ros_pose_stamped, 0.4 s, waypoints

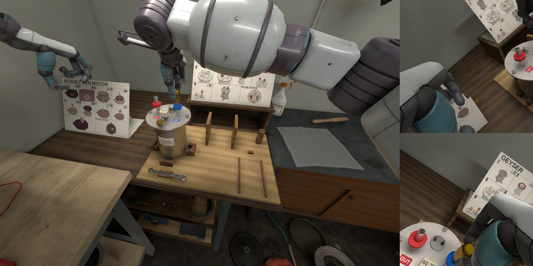R 730 202 330, 0 1 -100, 100 -2 0, 14, tips 23 36 153, 23 84 155, 9 55 87. L 629 511 371, 0 1 -100, -98 20 0, 24, tips 24 -27 133, 25 -89 135, 9 -55 93. Base. Head 11 40. Camera 229 16 573, 76 14 -64, 19 -98 0
right_pose: {position: {x: 0.7297, y: 0.2024, z: 0.3302}, orientation: {x: -0.715, y: -0.699, z: -0.005, w: 0.002}}
right_gripper: {position: 0.0138}
right_thumb: {thumb_x: 0.0228, thumb_y: 0.0355, thumb_z: 0.1530}
right_index: {index_x: 0.0230, index_y: 0.0842, index_z: 0.1548}
right_middle: {middle_x: 0.0088, middle_y: 0.0554, middle_z: 0.0869}
left_pose: {position: {x: 0.6289, y: 0.5115, z: 0.3715}, orientation: {x: -0.633, y: 0.774, z: 0.002, w: 0.003}}
left_gripper: {position: 0.0241}
left_thumb: {thumb_x: 0.0243, thumb_y: -0.0272, thumb_z: 0.1334}
left_index: {index_x: 0.0252, index_y: -0.0889, index_z: 0.1351}
left_middle: {middle_x: 0.0089, middle_y: -0.0546, middle_z: 0.0930}
base: {forward: 0.0000, left: 0.0000, turn_left: 0.000}
head: {pan: 0.189, tilt: 0.694}

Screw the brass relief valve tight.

right_pose: {position: {x: 0.7297, y: 0.2022, z: 0.3303}, orientation: {x: -0.715, y: -0.699, z: -0.005, w: 0.002}}
right_gripper: {position: 0.0000}
right_thumb: {thumb_x: 0.0046, thumb_y: 0.0466, thumb_z: 0.1526}
right_index: {index_x: 0.0410, index_y: 0.0738, index_z: 0.1544}
right_middle: {middle_x: 0.0088, middle_y: 0.0554, middle_z: 0.0866}
left_pose: {position: {x: 0.6289, y: 0.5114, z: 0.3716}, orientation: {x: -0.633, y: 0.774, z: 0.002, w: 0.003}}
left_gripper: {position: 0.0244}
left_thumb: {thumb_x: 0.0247, thumb_y: -0.0269, thumb_z: 0.1328}
left_index: {index_x: 0.0252, index_y: -0.0888, index_z: 0.1350}
left_middle: {middle_x: 0.0089, middle_y: -0.0546, middle_z: 0.0926}
